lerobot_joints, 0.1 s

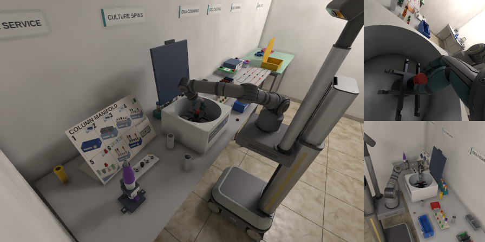R joints -66 64 -66 63 28 106 130, 446 195 927, 1 1 -100, -52 -86 -1, 29, tips 12 17 105, 17 59 106, 3 59 106. Torso joints 517. Base. Camera 23 1004 1517, 44 -67 -60, -81 -58 5
{"j1.pos": -65.6, "j2.pos": 64.3, "j3.pos": -65.9, "j4.pos": 63.3, "j5.pos": 28.4, "j6.pos": 105.9, "j7.pos": 129.6, "grip.pos": 36, "thumb_x.pos": 11.5, "thumb_y.pos": 17.0, "thumb_z.pos": 104.8, "index_x.pos": 17.2, "index_y.pos": 58.8, "index_z.pos": 105.8, "middle_x.pos": 3.0, "middle_y.pos": 59.1, "middle_z.pos": 105.6, "t1.pos": 516.7, "forward.pos": 0.0, "left.pos": 0.0, "turn_left.pos": 0.0}

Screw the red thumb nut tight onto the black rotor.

{"j1.pos": -69.4, "j2.pos": 62.3, "j3.pos": -65.8, "j4.pos": 68.1, "j5.pos": 24.5, "j6.pos": 99.9, "j7.pos": 120.7, "grip.pos": 40, "thumb_x.pos": 11.5, "thumb_y.pos": 15.0, "thumb_z.pos": 104.8, "index_x.pos": 17.5, "index_y.pos": 60.3, "index_z.pos": 105.6, "middle_x.pos": 3.1, "middle_y.pos": 60.6, "middle_z.pos": 105.4, "t1.pos": 516.7, "forward.pos": 0.0, "left.pos": 0.1, "turn_left.pos": 0.0}
